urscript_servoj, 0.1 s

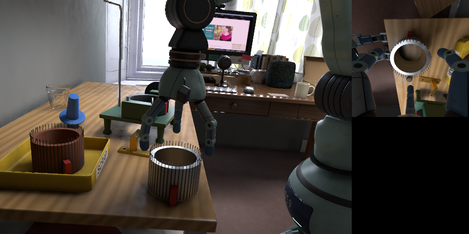R joints -16 4 117 -4 48 48, 366 103 114, 0 0 -100, 87 -50 0, 126, tips 0 -71 147, 61 35 146, -61 36 147. Torso joints 151. Base. Camera 386 611 320, -2 -95 -30, -100 0 8
servoj([-0.2744, 0.0719, 2.0417, -0.0741, 0.8359, 0.8433])
rq_move(29)
set_thumb([0.000, -0.071, 0.147])
set_index([0.061, 0.035, 0.146])
set_middle([-0.061, 0.036, 0.147])
set_torso([0.151])
set_base([0.000, 0.000, 0.0000])

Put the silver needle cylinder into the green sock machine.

servoj([-0.2739, 0.0746, 2.0445, -0.0738, 0.8309, 0.8422])
set_thumb([0.000, -0.072, 0.147])
set_index([0.061, 0.036, 0.146])
